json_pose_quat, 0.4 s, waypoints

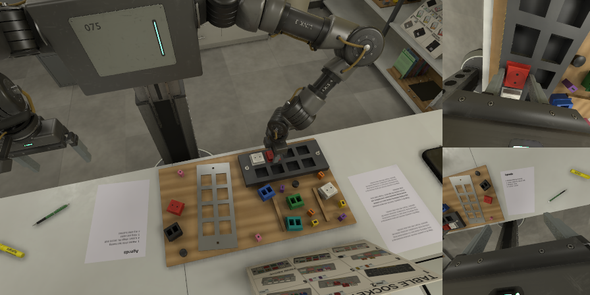R 367 -202 428, 0 0 -100, 0 -100 0, 110. L 254 404 55, 0 0 -100, 100 0 0, 48. Base. Camera 745 130 935, -54 7 -84, 20 98 -4
{"right": {"position": [0.367, -0.202, 0.428], "rotation": [0.000, -1.000, 0.000, 0.000], "gripper": 0.110}, "left": {"position": [0.254, 0.404, 0.055], "rotation": [0.002, 0.707, 0.707, 0.000], "gripper": 0.048}, "base": [0.000, 0.000, 0.000]}

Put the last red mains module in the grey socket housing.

{"left": {"position": [0.255, 0.398, 0.079], "gripper": 0.054}}
